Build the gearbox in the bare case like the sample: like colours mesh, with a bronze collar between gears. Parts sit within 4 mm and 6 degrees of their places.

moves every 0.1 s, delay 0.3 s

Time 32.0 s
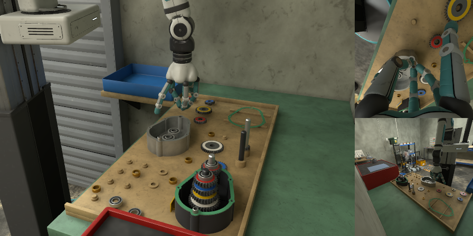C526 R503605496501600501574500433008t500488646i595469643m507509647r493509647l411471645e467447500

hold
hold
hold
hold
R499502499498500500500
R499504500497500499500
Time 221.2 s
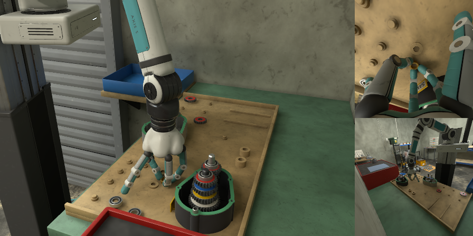C526 R492623423500600501579500439017t500484647i605466636m510514647r490513646l394466636e459469453

R499494501i494502504
R499485503i493502504l503501502
R499476510
R499470518
R500468529i497501501
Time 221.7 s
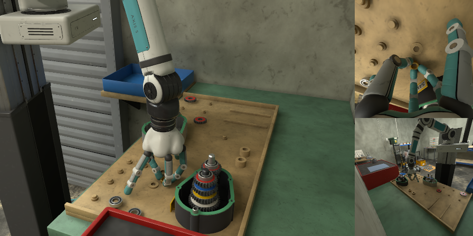C526 R492622423500600501579500439017t500484647i596469642m511514646r490513647l401468640e459467454

R501468536
R501469540i497501501
R501470541500501500500
R501471542
R501472542
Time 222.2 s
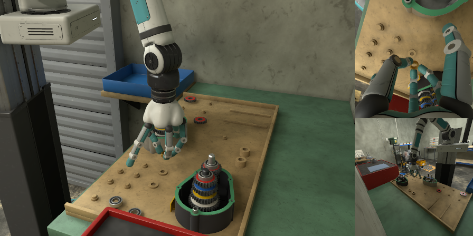C526 R493606437500600500579500439017t500484647i590470645m511514646r490513647l403469642e456450466

R501474542
R501476543
R501479545
R501482546
R501487544501501500500
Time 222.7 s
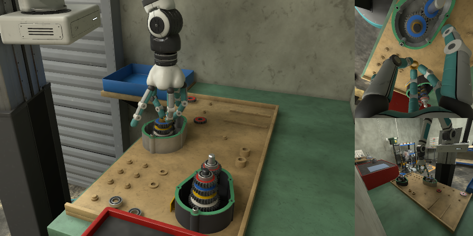C526 R493591460500600500579500438017t500484647i589471645m511514646r490513647l403469642e451436483

R500493538
R500501525
R500507513
R499508505
R499505501
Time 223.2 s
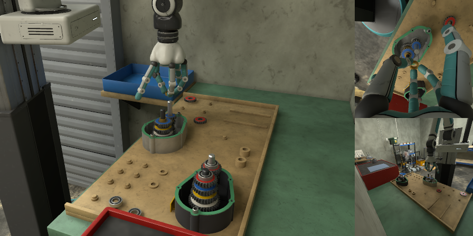C526 R494584483500600500578500437017t500484647i589471645m511514646r490513647l403469642e449431495

R499502499
hold
hold
hold
hold
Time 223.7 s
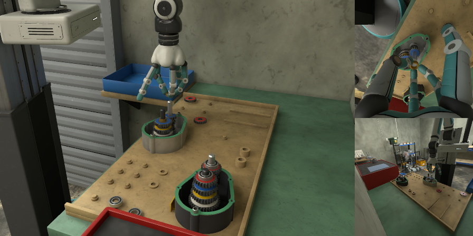C526 R494587485500600500578500437017t500484647i589471645m511514646r490513647l403469642e451433495

hold
hold
R499500499
hold
hold
R499499499
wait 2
R499502500499500500500
R500506500
R500508500
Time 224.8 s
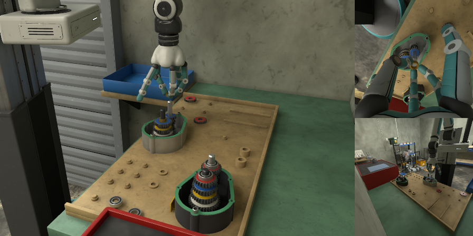C526 R494587485500600500578500437017t500484647i589471645m511514646r490513647l403469642e451433495

R499507500
R498506499
R499506499
R499506499
R499507500
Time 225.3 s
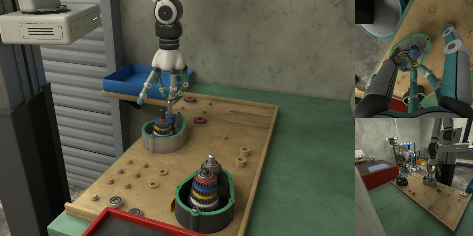C526 R494591485500600500578500437017t500484647i589471645m511514646r490513647l403469642e454435495

R499511500
R499516500
R499518500
R499517499
R499512499
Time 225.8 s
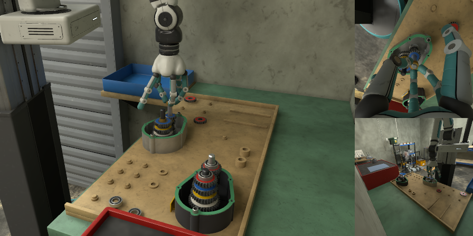C526 R494596485500600500578500437017t500484647i589471645m511514646r490513647l403469642e459440494

R499506500t500505498m498496498r504497498
R499502500t500502499m499499499r501499499
Rt500499500m500501500r499500500
Rm500501500r499500500
Rt500499500r499501500
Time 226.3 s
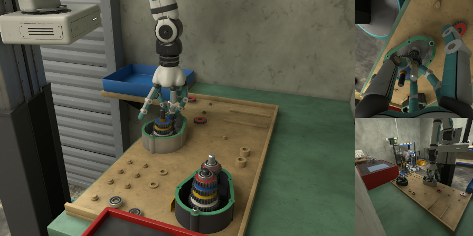C526 R494603485500600500578500437018t500484647i589471645m511514647r490513647l403469642e463444493

Rm501501500
Rt500497500m502502500r498503500
Rt500496500m503503500r498503500
Ri510497495m502502500r498503500l493498495
Ri513496492l491497493
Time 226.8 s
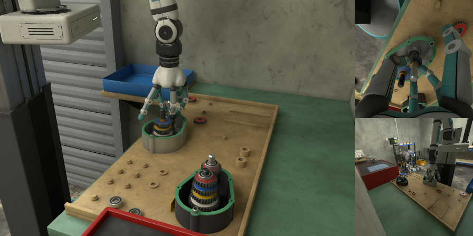C526 R494603485500600500578500437021t500482647i589471645m512516647r489515647l403469642e463444493

Ri513496492l491497493
Ri513496491l490496492
Rl492497493
Ri508498494l494498495
Ri506498495
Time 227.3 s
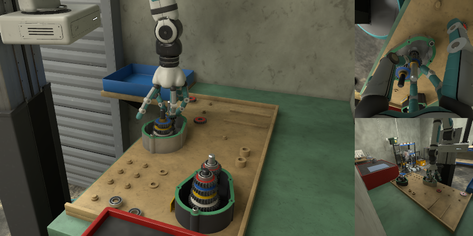C526 R494603485500600500578500437029t500478647i601467638m514518647r486518647l395466636e463444493

Rl496499497
Rl498499498
R499498499
R499491500
R499482500t500499500r500501500
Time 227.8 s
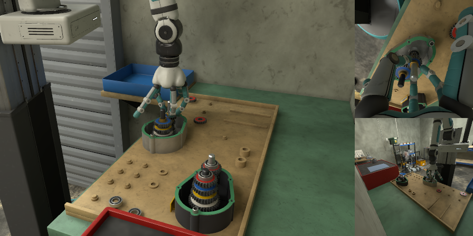C526 R494603485500600500578500437029t500478647i612464630m514518647r486518647l388464630e463444493

R500472501t500495500m502503500r498504500
R504467504500502500500t500492500m504506500r496507500
R515477515500508500500t500490500m506509500r494509500
R527493525500513500500t500490499m506509500r494508500
R532509530500515500500
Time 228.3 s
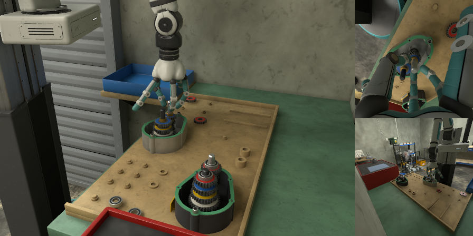C526 R495594485500600499578500437033t500475647i612463630m514519647r486520647l387463629e455436495

R532519530501515500500
R530526528501515500500t500499500
R528528526501514499500
R524529523501512499500
R519527519500510499500
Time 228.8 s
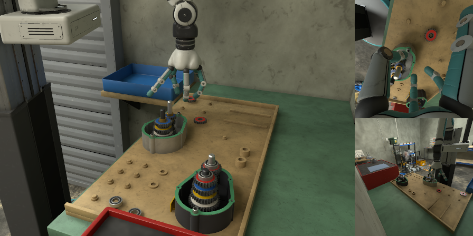C526 R510596500499600500560500420055t500464646i612463630m521529647r479528647l387463629e465444504

R511523511500506499500
R505518504
R501511500
R499505499
hold
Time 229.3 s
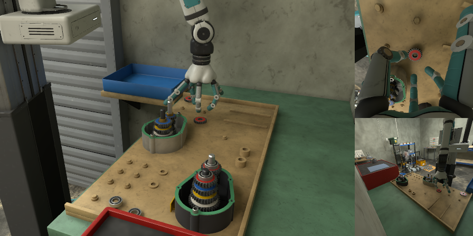C526 R520611510500600500544500410055t500464646i612463630m521529647r479529647l387463629e475458509

R499500499
hold
hold
hold
R498504499501501500500
R498509499
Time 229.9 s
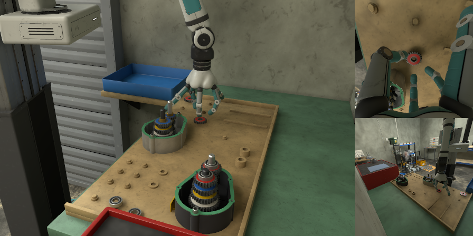C526 R521613510500600500545500411055t500464646i612463630m521529647r479529647l387463629e476459509

R499512499
R500511499
R499511499
R499511499
R499510499
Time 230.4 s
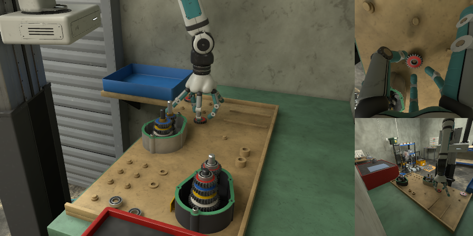C526 R520618510500600501544501410055t500464646i612463630m521529647r479529647l387463629e478463509

R499507499
R499503499
hold
hold
Rt500503500m498497500r502497500
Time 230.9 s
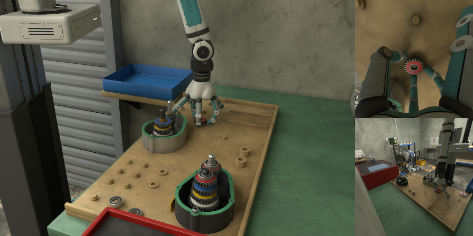C526 R520623510500600501544501410055t500464646i612463630m521529647r479529647l387463629e480467509

Rt500505500m497496500r503496500
Rm497496500r503496500
Rt500504500m497496500r503496500
Rt500504500m497496500r503496500
Rt500504500m499498500r501499500
Rt500501500m499498499r501498499
Rt500504498i498501502m497496498r503496498l501501501
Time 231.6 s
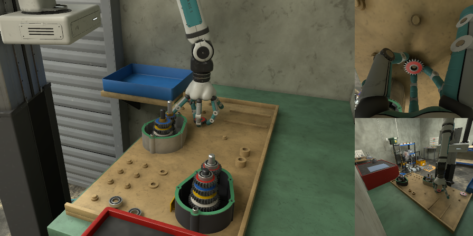C526 R520623510500600501544500410045t500470646i612463630m518525647r482525647l387463629e480467509

Rt500506497i494502505m495494497r505493497l505502505
Rl507502506
Rt500507497i494502505l506502505
Ri494502505l506502505
Ri494502505l506502505
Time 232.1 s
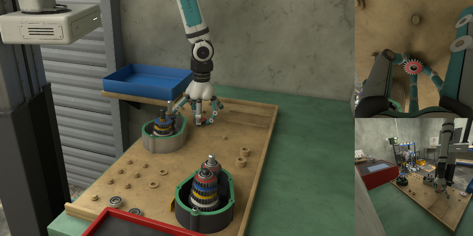C526 R520623510500600501544500410043t500471646i609464632m517524647r483524647l390464632e480467509

Ri494502504l506502505
Ri494502504
R499495499i494502504
R499488499i494502504
R499478499
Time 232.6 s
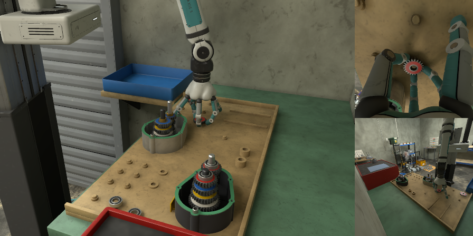C526 R520623510500600501544500410042t500471646i600467639m517524647r483524647l399467639e480467509

R497468498
R491462492500499500500
R483460484500497500500
R476463477500496500500
R472466473499495501500
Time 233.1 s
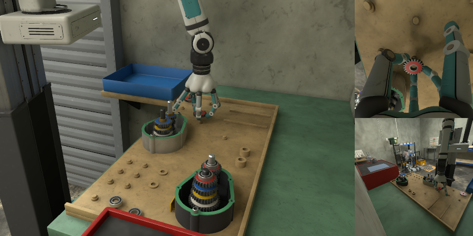C526 R520612509500600501544500410042t500471646i594469643m517524647r483524647l400468640e474456508

R470468472499494501500
R469469472500494501500
R469473472500494501500
R470479473499495501500
R476489479499496501500
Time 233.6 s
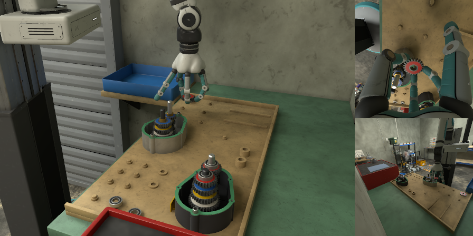C526 R506593496500600500552500415042t500471646i594469644m517524647r483524647l400468640e458438500

R485500487
R493506493500498500500
R497506497500499500500
R499503499
hold
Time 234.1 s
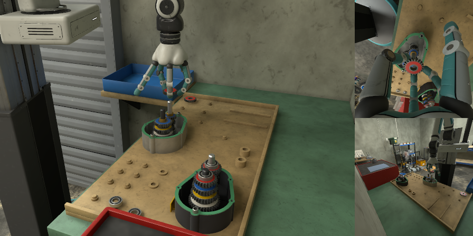C526 R494587485499600500558500419042t500471646i594469644m517524647r483524647l400468640e452433495

hold
hold
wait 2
R500502500499500501500
R501505500498500502500
R500507500
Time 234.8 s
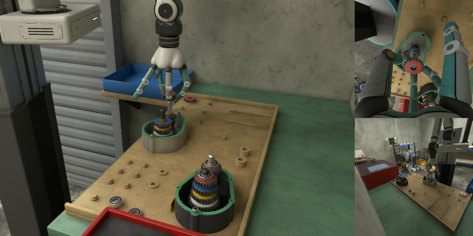C526 R494589485499600499559500419042t500471646i594469644m517524647r483524647l400468640e452434495

R499507500
R499507500
R499507500
R499507500
R499509500
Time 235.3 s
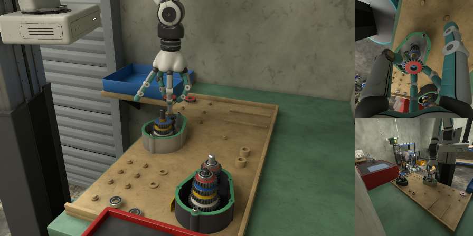C526 R494592485497600498559500419042t500471646i594469644m517524647r483524647l400468640e456437495

R499514499
R499517499
R499514500
R499509500t500505498m498496498r503495498
R499504499t500502499m499499499r501498499
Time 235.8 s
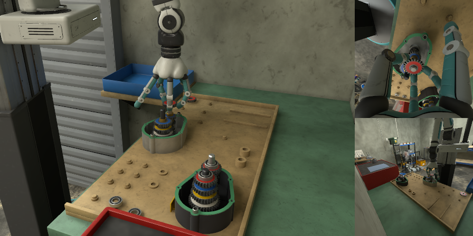C526 R494599485497600498559500419042t500471646i594469644m517524647r483524647l400468640e461442494

Rt500499500m500501500r500501500
Rm500501500
Rt500499500m500501500r499501500
Rt500499500m501501500
R499499500t500497500m502502500r498502500
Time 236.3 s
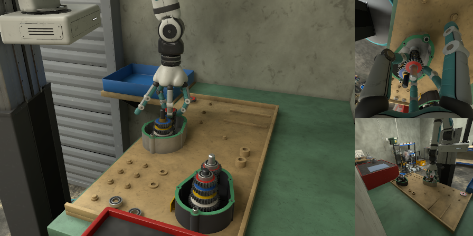C526 R494603485497600498559500419045t500470646i594469644m518525647r482525647l400468640e463444494

hold
Ri509497494r498502500l494498496
Ri511497493l491497493
Ri511496492
Ri509497493l493498494
hold
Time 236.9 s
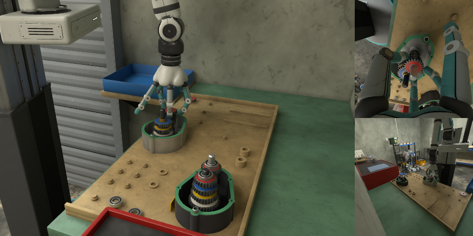C526 R494603485497600498559500419051t500467646i597468641m520527647r480527647l398467639e463444494

Ri506498495l496499497
hold
R499498500l496499496
R499491500i504499496l497499497
R499481500t500498500m501501500r500501499
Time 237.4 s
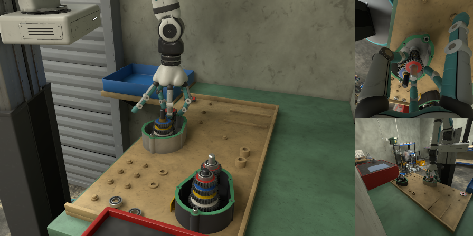C526 R494603485497600498559500419051t500467646i607465634m520527647r480528647l391465633e463444494

R500472505t500495500i503499497m503504500r498503499
R502467512t500496500i503499498
R506475527500499500500
R509487540i503499497m501501500
R512501546501499500500
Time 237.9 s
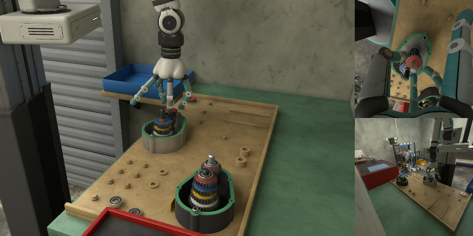C526 R495593487498600498559499419056t500463646i609464632m521529647r479529646l388464629e455436497

R512509547501499499500
R511514547501499499500
R510515546501499499500
R511514546501499499500
R512514546502498499500
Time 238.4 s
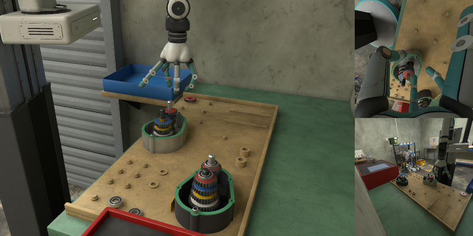C526 R501591510498600497560499420060t500462646i613463629m522531647r478531646l387464629e458438511

R511514546
R511514546
R511514546501499499500
R511515545
R510516541501499499500
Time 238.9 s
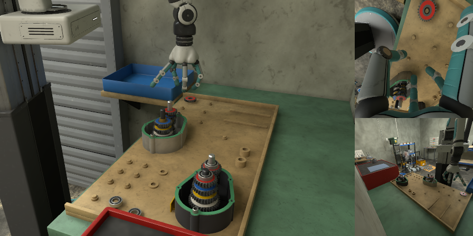C526 R507600536499600499562500422060t500462646i613463629m522531647r478531646l387464629e464447527

R508517535
R505517522501499500500
R502515510
R501510503
R499505500501500499500
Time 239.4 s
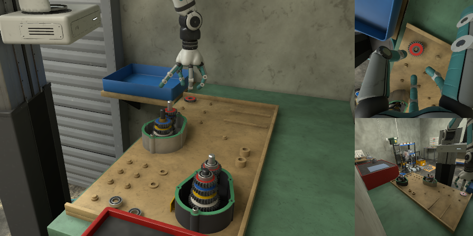C526 R512609558500600499563499423060t500462646i613463629m522531647r478531646l387464629e468458539

R499501499
R499500499
hold
hold
hold
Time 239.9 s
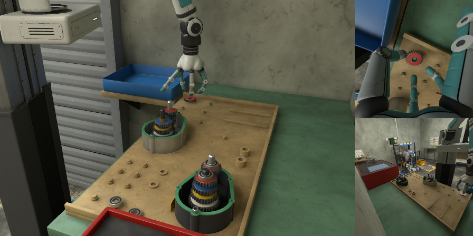C526 R513614560500600500564500423060t500462646i613463629m522531647r478531646l387464629e470460540

R499504499
R499509498
R499511498
R499510499
R499511499
R499512499
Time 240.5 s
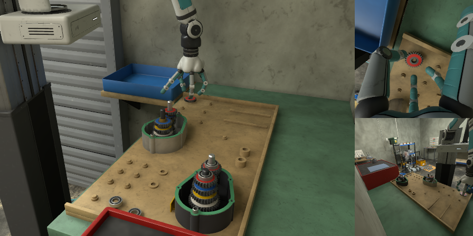C526 R513617560500600500564500423060t500462646i613463629m522531647r478531646l387464629e471463541

R500509499
R499506499
R499503499
hold
hold
